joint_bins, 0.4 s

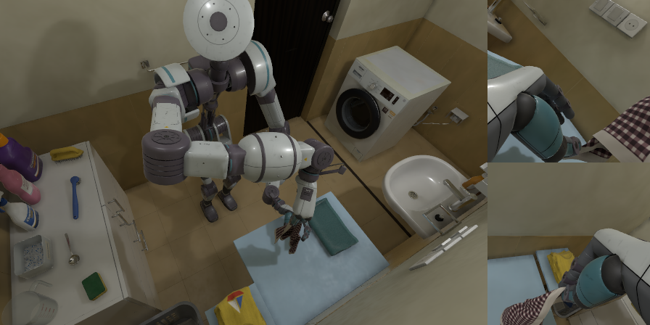R joints 130 24 -109 102 80 -100 124, 698 -52 1228, 0 -2 -100, 63 -78 1, 0, tips 20 52 154, 31 63 155, 6 62 154. L joints 26 24 -46 100 117 50 -13, 711 43 896, 83 -54 -13, -55 -82 -14, 32, tips 21 -31 153, 29 -84 154, 6 -84 154. Torso joints 534. Base. Camera 851 -450 2055, -45 36 -82, 55 83 6

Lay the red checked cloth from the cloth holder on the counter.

128 128 128 128 128 128 128 0 128 128 128 128 128 128 128 128 128 118 139 128 142 126 132 132 70 128 128 128 128 128 128 128 128 128 128 128 128 128
